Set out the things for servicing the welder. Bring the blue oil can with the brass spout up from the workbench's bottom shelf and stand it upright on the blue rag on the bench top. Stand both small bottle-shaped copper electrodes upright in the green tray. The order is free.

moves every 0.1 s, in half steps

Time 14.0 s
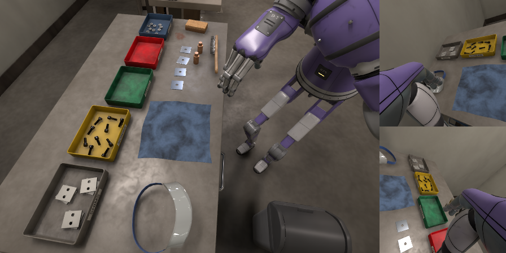C558 R500557415500600500420500440096t515488623i521606624m504606625r487607622e568533480 L532572331500600500580500560096t515512623i521394624m504394625r487393622e594559295

hold
R503512505500498500500t500506501i500494501m500494500r500494500
R509532514500494500500t500511501i500489501m500488500r500488500
R514554526500490500500t500511501i500488501m500488500r500488500
R520574535500486498500t500512500i500488500m500488500r500488500e520556536
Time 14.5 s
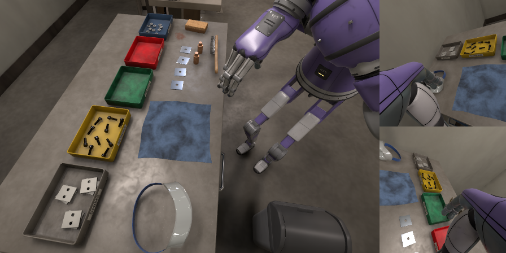C558 R502563418500600500422500437082t515498624i521595626m504596625r488596622e569540484 L532572331500600500580500560096t515512623i521394624m504394625r487393622e594559295

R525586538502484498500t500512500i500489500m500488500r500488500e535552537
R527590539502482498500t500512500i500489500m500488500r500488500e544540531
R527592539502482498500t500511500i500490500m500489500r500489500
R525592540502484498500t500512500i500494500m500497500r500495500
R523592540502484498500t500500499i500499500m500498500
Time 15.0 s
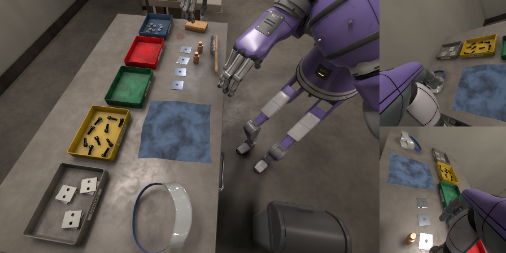C558 R509590430501600500435501424047t515517624i521579626m504580625r488579622e581550492 L532572331500600500580500560096t515512623i521394624m504394625r487393622e594559295

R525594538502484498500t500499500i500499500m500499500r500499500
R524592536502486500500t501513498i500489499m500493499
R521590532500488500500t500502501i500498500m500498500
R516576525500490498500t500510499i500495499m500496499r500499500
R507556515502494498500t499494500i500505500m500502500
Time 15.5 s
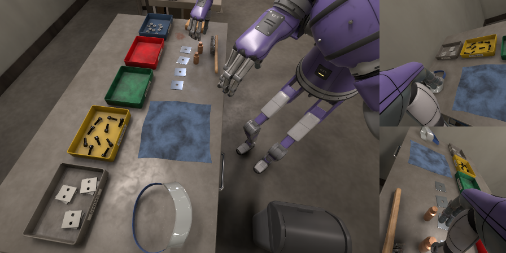C558 R515612438502600500444501417039t515521624i521574625m504576625r488578622e589556495 L532572331500600500580500560096t515512623i521394624m504394625r487393622e594559295

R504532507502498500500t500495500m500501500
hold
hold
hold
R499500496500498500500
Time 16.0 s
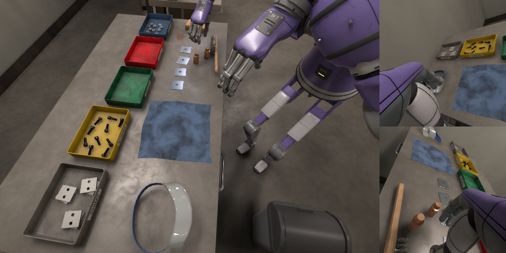C558 R515616438502600501445502417045t515517624i521577625m504577625r488578622e589557495 L532572331500600500580500560096t515512623i521394624m504394625r487393622e594559295

R493500479500492500500
R487500458498486500500
R482500436498478502500
R479500425497474503500
R483500434496478501500
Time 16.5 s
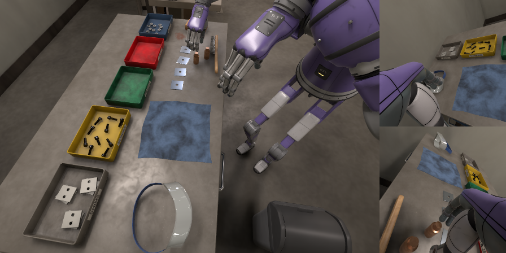C558 R511616424501600499460500408045t515517624i521577625m504577625r488578622e577559494 L532572331500600500580500560096t515512623i521394624m504394625r487393622e594559295

R488498454498484500500
R495498477
R498500492
hold
hold
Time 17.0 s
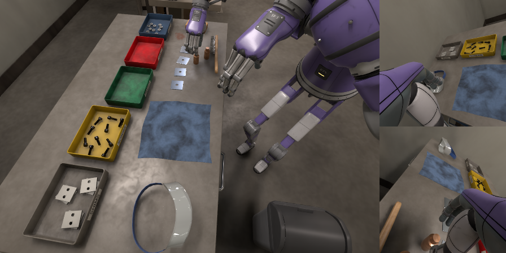C558 R510616419501600499465499406045t515517624i521577625m504577625r488578622e570561492 L532572331500600500580500560096t515512623i521394624m504394625r487393622e594559295

R498516500498498502500t500502500i500498500m500498500r500498500
R496534501t500506500i500497500m500499500
R498544500t500502500i500498500m500499500
R498548500t500506499i500497500m500499500
R500538500t500498500i500501500
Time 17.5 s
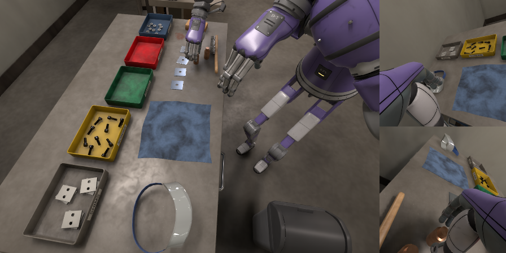C558 R509624419500600498465498406039t515521624i521574625m504576625r488576622e569562492 L532572331500600500580500560096t515512623i521394624m504394625r487393622e594559295

R500526500i500501500
R500514500
hold
hold
hold
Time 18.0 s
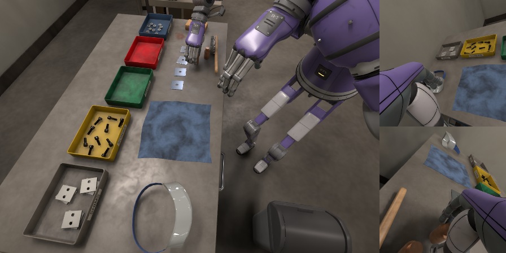C558 R509628419500600498465498406041t515519624i521575625m504575625r488576622e568562492 L532572331500600500580500560096t515512623i521394624m504394625r487393622e594559295

Rt500505500i500495500m500495500r500494500
Rt500511500i500489500m500490500r500488500
Rt500512500i500488500m500489500r500488500
Rt500502500i500499500m500499500r500495500
Rt500507498i500497499m500499499r500496500
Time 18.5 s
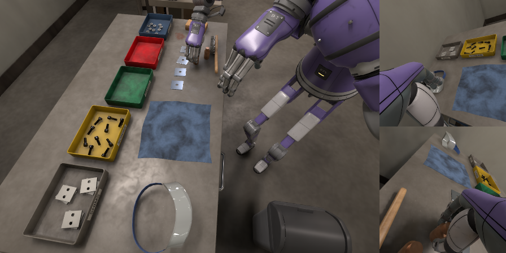C558 R509628419500600498465498406024t515528624i521566625m504566625r488564622e568562492 L532572331500600500580500560096t515512623i521394624m504394625r487393622e594559295

Rt501513496i500494498m500498499
Rt501517496i500490498m500494499r500498500
Rt502514496i499490497r500498500
R498488498i499489497
R491464496t501513496i499489497m500495498r500498500
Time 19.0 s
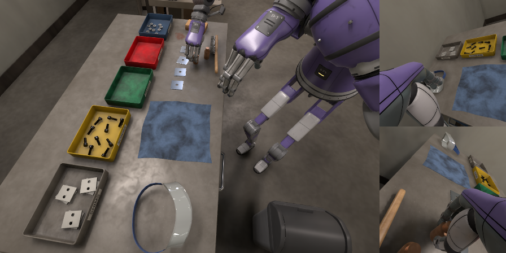C558 R509626419500600498465498406018t516532623i521565625m504564625r488561622e568562492 L532572331500600500580500560096t515512623i521394624m504394625r487393622e594559295

R472448486
R444440471502502498500
R420450460
R408466455
R401478452
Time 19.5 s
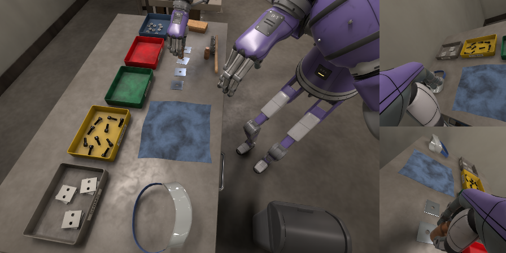C558 R493614411501600499465499406017t515532624i521565625m503564624r488560622e553568484 L532572331500600500580500560096t515512623i521394624m504394625r487393622e594559295

R401488452
R399494449
R397500449e424532414
R399504451501502504500e430520407
R397506451
